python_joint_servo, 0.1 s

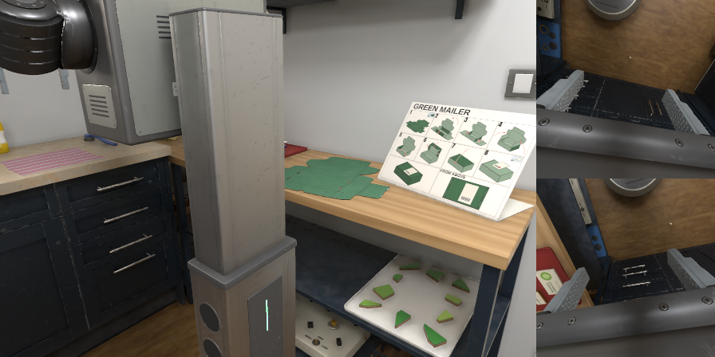R joints 129 19 -111 137 -58 20 -154, 362 -137 311, 0 0 -100, 0 100 0, 110. L joints 125 33 -85 142 -79 36 -155, 339 191 381, 0 0 -100, 0 100 0, 110. Torso joints 851. Base. Camera -598 440 429, 64 -69 -33, -74 -67 -3
right.servo_j([2.252, 0.335, -1.946, 2.393, -1.013, 0.344, -2.679])
right.gripper.move(0.110)
left.servo_j([2.173, 0.568, -1.482, 2.483, -1.386, 0.630, -2.712])
left.gripper.move(0.110)
torso.move(0.851)
base.move(0.000, 0.000, 0.000)

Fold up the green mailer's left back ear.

right.servo_j([2.254, 0.338, -1.944, 2.401, -1.012, 0.342, -2.674])
left.servo_j([2.177, 0.563, -1.477, 2.489, -1.382, 0.636, -2.699])
base.move(0.000, 0.000, -0.034)
